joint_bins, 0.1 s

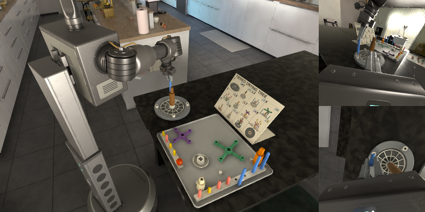R joints 80 -9 -111 53 -61 -10 -31, 618 25 983, 26 3 -96, 9 -100 -1, 12. L joints 15 38 -30 73 -49 44 11, 482 210 987, 30 -95 0, -95 -30 0, 0. Torso joints 935. Base. Camera -272 -827 1753, 52 57 -64, 71 -70 -5

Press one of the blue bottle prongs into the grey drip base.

128 127 128 127 128 128 128 1 128 128 128 127 128 129 128 1 128 128 128 128
